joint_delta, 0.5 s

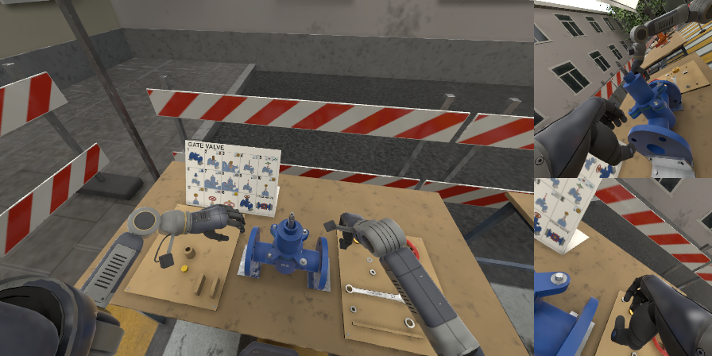R joints 61 32 -84 105 16 -73 36, 490 -169 883, 0 7 -100, 100 -3 0, 16, tips 18 25 107, 17 69 108, 6 44 74, -10 40 66, -21 39 60. L joints 97 38 -95 106 93 -64 -63, 411 167 943, 22 -40 -89, -43 78 -45, 40, tips 15 -19 124, 21 -74 125, 4 -74 125, -12 -75 122, -28 -77 109. Torso joints 626. Base. Camera 113 14 1490, 70 12 -70, 17 -99 0

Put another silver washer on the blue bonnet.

R578422491382325541637499t500501501i500500500m500500500r500500500l500500500 L500500500500500500500501t500500499i500500500m500500500r500500500l500500500 B500500500
